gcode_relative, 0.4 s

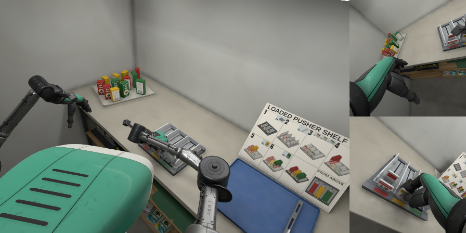R 583 64 63, 11 -2 -99, 89 -44 11, 0, tips 17 42 122, 22 56 126, 4 53 124, -11 43 56, -23 42 51. L 479 377 229, 0 0 -100, -100 0 0, 96, tips 15 12 123, 21 -106 124, 4 -106 125, -13 -107 122, -28 -104 102. Base. Camera -56 -194 772, 77 22 -60, 32 -95 6

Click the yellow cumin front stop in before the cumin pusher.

T1 G91 G1 X-1.0 Y-0.1 Z-7.5
